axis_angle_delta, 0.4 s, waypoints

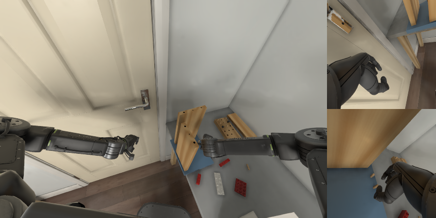R 475 -177 816, 2 2 -100, 94 -35 2, 10, tips 14 23 90, 14 56 92, 5 36 62, -8 34 56, -18 33 50. L 411 207 825, 1 0 -100, -97 24 -1, 10, tips 14 -24 90, 14 -56 92, 6 -36 63, -8 -33 56, -18 -33 50. Base. Camera 133 10 1459, 68 8 -73, 12 -99 0

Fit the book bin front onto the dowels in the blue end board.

right position: -0.1 -4.9 4.1; rotation: -0.01 -0.30 -0.95 0.7; gripper: 1.0; thumb: 0.0 0.0 0.0; index: 0.0 0.0 0.0; middle: 0.0 0.0 0.0; ring: 0.0 0.0 -0.1; little: 0.0 0.1 0.0
left position: 0.0 0.0 0.0; gripper: 0.9; index: 0.0 0.0 0.0; middle: 0.0 0.0 0.0; ring: 0.0 0.0 0.0; little: 0.0 0.0 -0.1
base: 0.0 0.0 0.0
